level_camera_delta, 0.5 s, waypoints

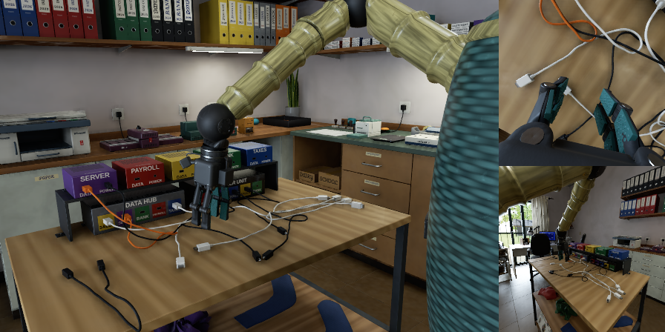R -102 324 874, -11 99 7, 55 0 83, 58. Base. Camera 398, -1 23 97, 100 2 0

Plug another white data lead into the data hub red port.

R502503489499442500500 B500500500
